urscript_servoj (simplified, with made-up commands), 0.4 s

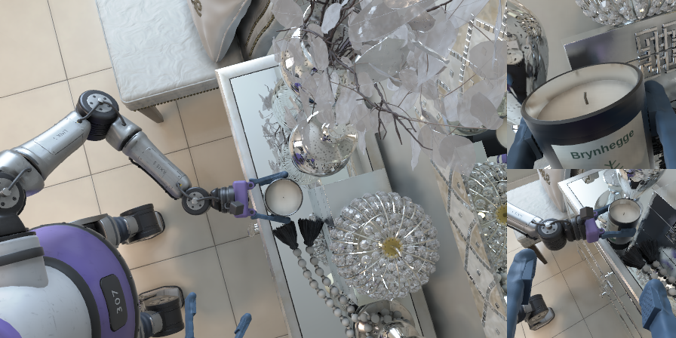R joints 58 31 -35 133 -106 89 36, 398 -55 303, 34 67 -65, 76 -61 -23, 100. L joints 32 34 -63 104 -46 -45 -90, 592 120 95, 97 -23 -2, -23 -97 0, 93. Torso joints 235. Camera 516 115 1175, 2 8 -100, 96 -27 0
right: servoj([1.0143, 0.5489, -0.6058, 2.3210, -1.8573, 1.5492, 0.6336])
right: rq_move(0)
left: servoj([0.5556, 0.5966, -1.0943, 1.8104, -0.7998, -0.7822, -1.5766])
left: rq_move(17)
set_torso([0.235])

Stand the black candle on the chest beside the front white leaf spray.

right: servoj([1.0138, 0.5492, -0.6059, 2.3239, -1.8581, 1.5494, 0.6354])
left: servoj([0.5320, 0.6363, -1.0774, 1.8566, -0.7979, -0.8163, -1.5781])
left: rq_move(52)
